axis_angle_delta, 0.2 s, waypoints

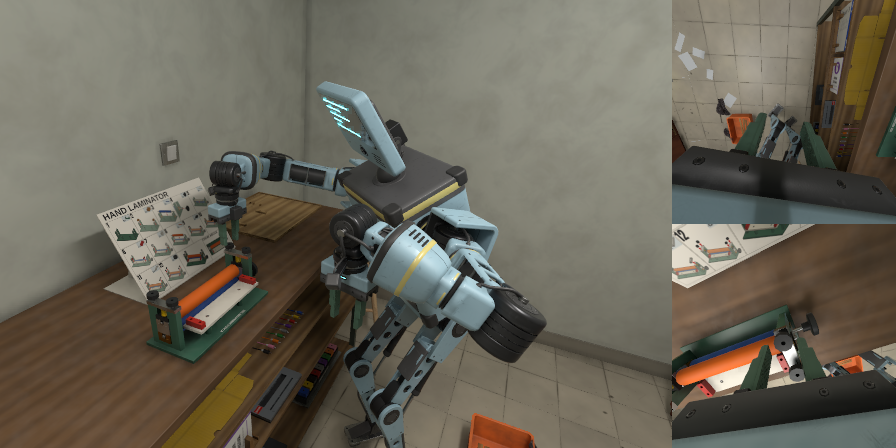R 544 -174 180, 0 0 -100, -81 -59 0, 37. L 380 338 221, 0 0 -100, 51 -86 0, 48. Base. Camera 673 918 719, -37 -83 -41, -92 38 5

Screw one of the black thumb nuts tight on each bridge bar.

right position: -0.1 0.7 1.1; rotation: 0.00 0.00 1.00 15.5
left position: 0.0 0.0 0.0
base: 0.0 0.0 0.0
